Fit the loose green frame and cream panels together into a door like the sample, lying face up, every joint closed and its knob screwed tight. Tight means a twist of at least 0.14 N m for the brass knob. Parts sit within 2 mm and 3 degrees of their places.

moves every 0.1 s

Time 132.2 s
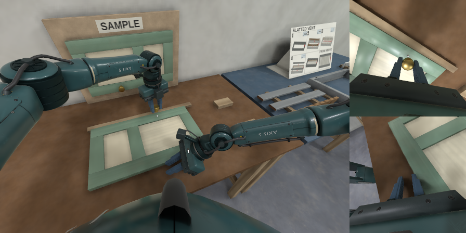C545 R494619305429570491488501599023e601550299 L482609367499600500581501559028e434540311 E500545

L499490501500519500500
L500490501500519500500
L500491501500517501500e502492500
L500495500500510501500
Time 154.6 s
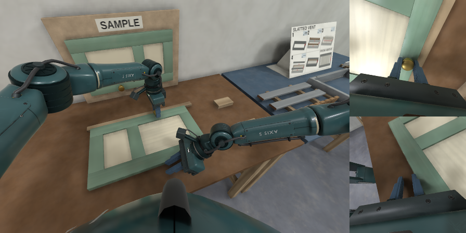C545 R494619305429570491488501599023e601549299 L482617367500600500457500590028e436542311 E500545

L499501500499531500500
L499501500500552500500
L499501500500556500500
L499501500499555500500
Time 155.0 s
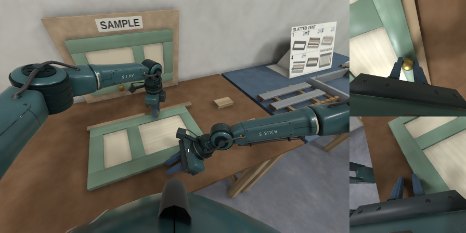C545 R494619305429570491488501599023e601549299 L482617367500600500528500596028e435543311 E500545

L499501500499556500500
L499501500500556500500
L499501500500556500500
L499501500500555500500
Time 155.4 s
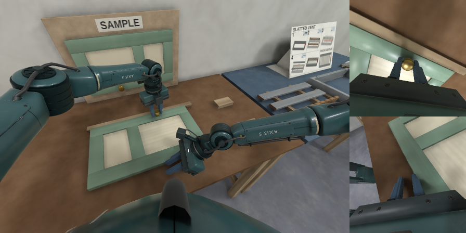C545 R494619305429570491488501599023e601549299 L482617367500600499589500545028e435544311 E500545

L500501500500556500500
L500501500500556500500
L500501500500556500500
L500501500500556500500
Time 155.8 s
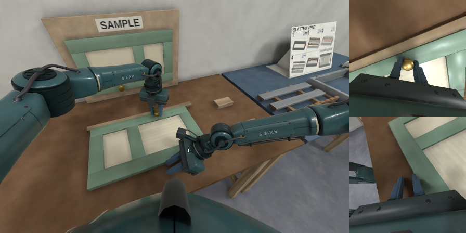C545 R494619305429570491488501599023e601549299 L482617367500600499594500465028e435545311 E500545

L500501500500556500500
L500501500500555500500e501498500
L500501500500555500500
L500501500500556500500
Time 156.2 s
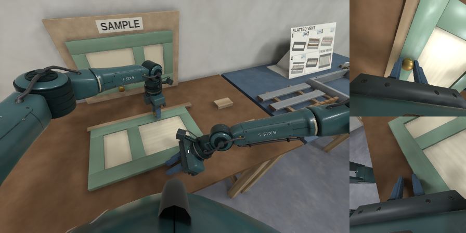C545 R494620305429570491488501599023e601550299 L482618367499600499539500408028e435546311 E500545

L500502500500557500500
L500502500500557499500
L500502500500556499500
L500502500500556500500
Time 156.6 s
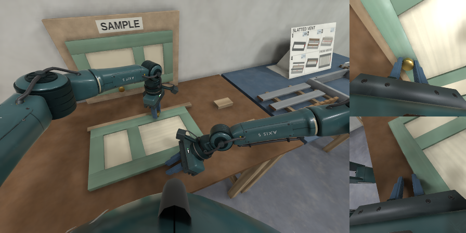C545 R494620305429570491488501599023e601550299 L482618367500600499458499409028e435547311 E500545

L500502500500556500500
L500502499500556500500
L500502499500556500500
L500502499500556499500
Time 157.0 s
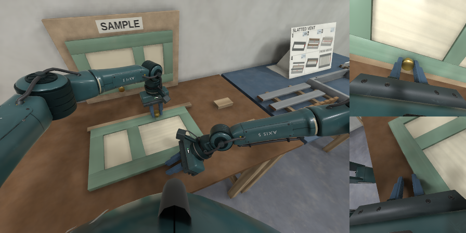C545 R494620305429570491488501599023e601550299 L482618367499600500405499469028e435547311 E500545

L500502499499556499500
L500502499499556500500
L500502499500553500500
L500502499500534500500
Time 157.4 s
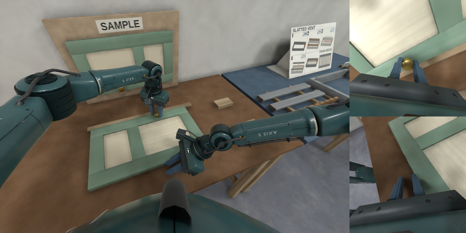C545 R494620305429570491488501599023e601550299 L482618367500600500410500544028e435548311 E500545

L499501499499512500500
hold
hold
L499501499499500500514
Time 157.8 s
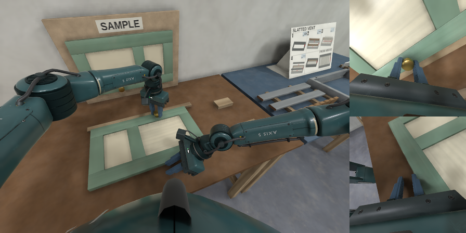C545 R494620305429570491488501599023e601550299 L482618367500600500412500548028e435548311 E500545

L499501499499500500507
hold
L500501501500499500500
L500501501500495500500
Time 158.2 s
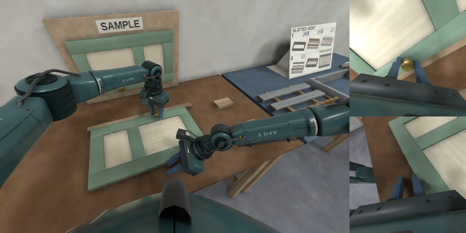C545 R494620305429570491488501599023e601550299 L482618367500600499412500547035e435548311 E500545

L500501500500477500500
L500500500500457500500
L500500501500447500500
L500500501500444500500
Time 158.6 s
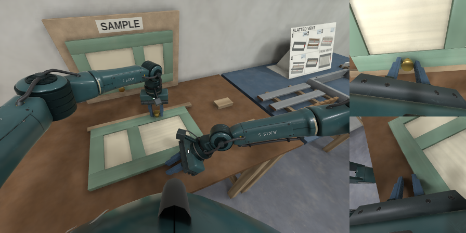C545 R494620305429570491488501599023e601550299 L482618367500600499401500487035e435548311 E500545

L500501501500444500500e502495501
L500501501500444500500
L500500501500444500500
L499500500500444500500
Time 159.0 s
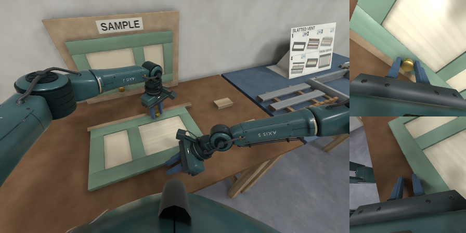C545 R494620305429570491488501599023e601550299 L482619367500600499442499418035e435547311 E500545

L499500500500444500500
L499501501500444500500
L500501501500444500500
L500501501500444500500
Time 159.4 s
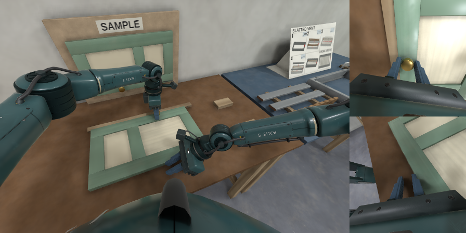C545 R494620305429570491488501599023e601550299 L482619367499600500521500402035e435547311 E500545

L500500500500445500500
L500500500500445500500
L500500500500444500500
L500501501500444500500
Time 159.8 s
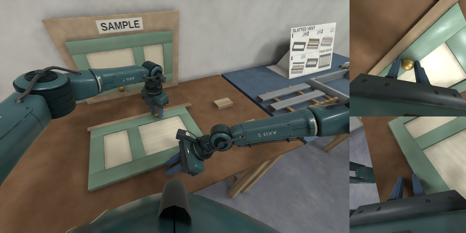C545 R494620305429570491488501599023e601550299 L482618367499600500586500449035e435546311 E500545

L500501501500445500500
L500501500499444500500
L499500500500444500500
L499500501500444500500
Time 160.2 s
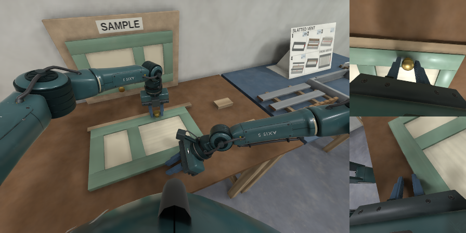C545 R494620305429570491488501599023e601550299 L482618367499600500596501529035e435546311 E500545

L500501501500445500500
L500501500500445500500
L500501500500445500500e500495500
L500500501500444500500
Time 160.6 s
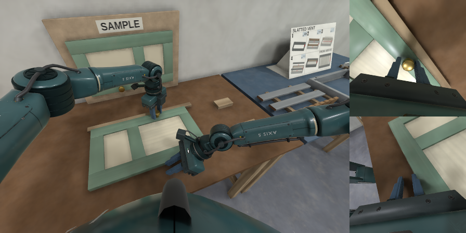C545 R494620305429570491488501599023e601550299 L482618367500600500545501589035e435545311 E500545

L500500501499444500500
L499500501499443500482
L500501500500444500500
L500501500500452500500
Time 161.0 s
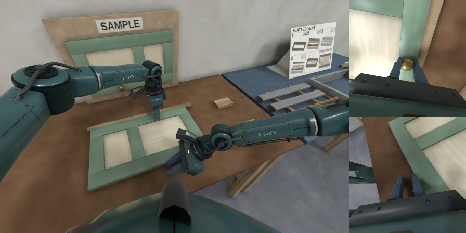C545 R494620305429570491488501599023e601550299 L482618367500600500466500594029e436544311 E500545

L500501500500490500500
L500501500500531500500
L500501500500552500500
L500501500500556500500
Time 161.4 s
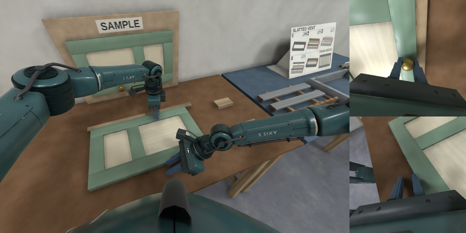C545 R494620305429570491488501599023e601550299 L482618367500600500508500600028e436544311 E500545

L500501500500556500500
L500501500500556500500
L500501500500556500500
L500501500500555500500
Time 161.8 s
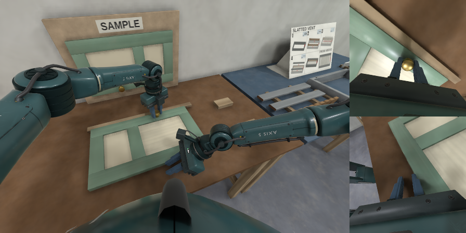C545 R494620305429570491488501599023e601550299 L482618367499600500578501562028e435545311 E500545

L500501500500556500500
L500501500500556500500
L500501500500556500500
L500501499500556500500
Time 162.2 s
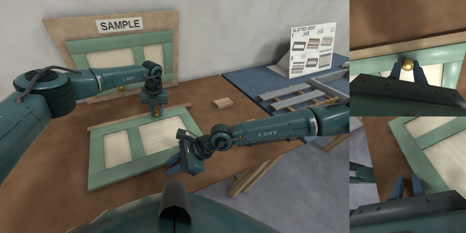C545 R494620305429570491488501599023e601550299 L482618367500600500599500485028e435546311 E500545

L500501499500556500500
L500501499499556500500
L500501499499556500500
L500501500500556500500
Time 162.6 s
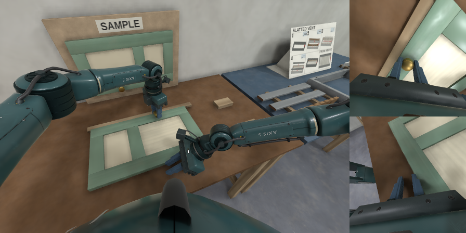C545 R494620305429570491488501599023e601550299 L482618367500600500556500417028e435547311 E500545

L499501500500556500500
L499501500499556500500
L499501500500556500500
L499501500500556500500
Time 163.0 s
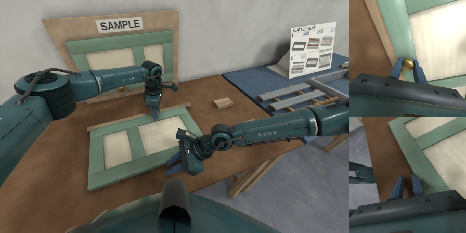C545 R494620305429570491488501599023e601550299 L482618367500600500477500403028e435547311 E500545

L499501500500556500500
L499501500500555500500
L499501500500555500500
L499501500500556500500
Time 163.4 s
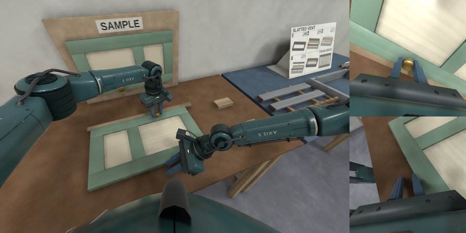C545 R494620305429570491488501599023e601550299 L482618367500600500413500450028e435548311 E500545

L499501500500556500500
L500501500500556500500e500499500
L500501500500555500500
L500501500500552500500
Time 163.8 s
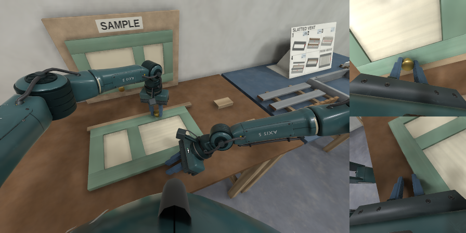C545 R494619305429570491488501599023e601550299 L482618367500600500404500528029e435547311 E500545

L499501500500534500500
L500501500500514500500
hold
hold
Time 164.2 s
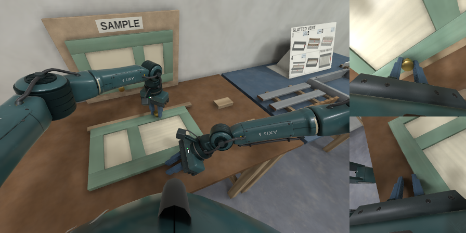C545 R494619305429570491488501599023e601550299 L482618367500600500412500547028e434547311 E500545

L500501501500501500515
hold
hold
hold
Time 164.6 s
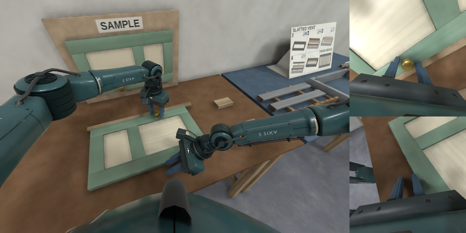C545 R494619305429570491488501599023e601550299 L482618367500600500412500548044e435547311 E500545

R499499505501501500504 L500499500
R505492498501503500500 L500489500
R512483492501505500514 L499478500499499500500
R523473491501509501500 L499473499499497500500
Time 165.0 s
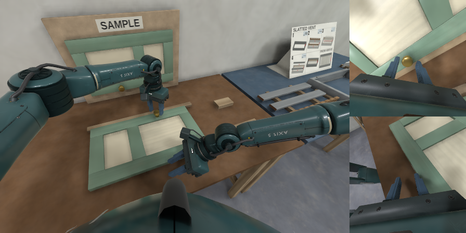C545 R498614302429570494493500600039e604546297 L482612367500600499412500547044e434545311 E500545

R531467492500513500514 L498476497499495500503
R535464494500515500500 L494481496498491501500
R535463494500516500513 L490485495497487501505
R535463495500516500500 L489487494496484501500
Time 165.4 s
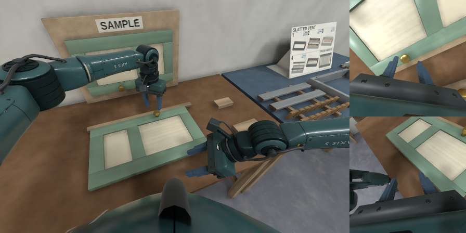C545 R513599300429569511515500599060e620539281 L479604365499600496406500533049e431541310 E500545

R533466496499514500500 L488488492495482501500
R521479498499508500500 L488490492496482501500
L488490493496482501504
L488490493495482500500
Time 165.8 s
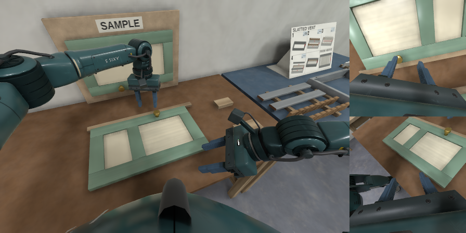C545 R520592299430570518525500597060e629537267 L474599362499599490400500506053e427538310 E500545

R500500500500500500500 L488489493495482500503
L488489492495482500500e489493497
R500500500 L489489493496482499500e488493497
L489489493496482499500e487493496
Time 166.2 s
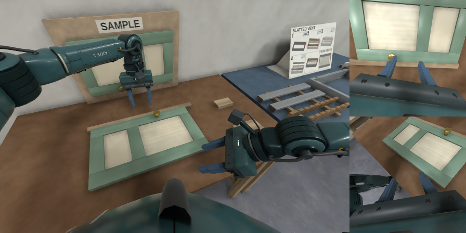C545 R520592299430569518525500597060e629537268 L469595359504599484402500479056e422536308 E500545

L489490493496483499504
L489489493496483499500
L490489494496484498500
L494494496497490498500
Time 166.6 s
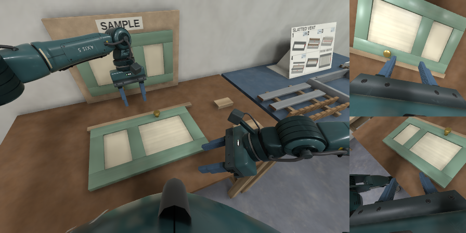C545 R520592299430569518525500597060e629537268 L464590356510597480410500457060e416534306 E500545

hold
L500500500
hold
L500500500
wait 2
L500500499
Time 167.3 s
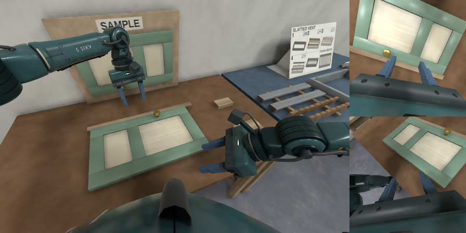C545 R520592299430569518525500597060e629537268 L464590356511597479410500456060e415534306 E500545

hold
hold
hold
hold
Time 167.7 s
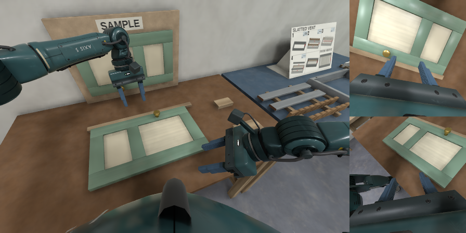C545 R520592299430569518525500597060e629537268 L464590356511597479410500456060e415534305 E500545

hold
hold
hold
hold
